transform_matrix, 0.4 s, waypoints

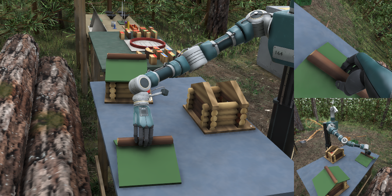R 697 -224 97, 1 0 -100, 54 84 1, 27, tips 16 26 124, 21 68 125, 4 68 125, -12 68 122, -27 65 109. Base. Camera 1509 585 789, -64 -65 -41, -72 69 4
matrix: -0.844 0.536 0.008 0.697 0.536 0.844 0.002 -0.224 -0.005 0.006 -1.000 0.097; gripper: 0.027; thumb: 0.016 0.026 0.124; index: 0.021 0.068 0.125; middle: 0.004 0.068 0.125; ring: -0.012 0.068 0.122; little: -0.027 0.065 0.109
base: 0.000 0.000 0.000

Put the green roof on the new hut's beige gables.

matrix: -0.844 0.537 0.007 0.687 0.537 0.844 0.002 -0.225 -0.005 0.006 -1.000 0.150; gripper: 0.012; thumb: 0.019 0.064 0.107; index: 0.020 0.046 0.118; middle: 0.005 0.056 0.121; ring: -0.012 0.062 0.121
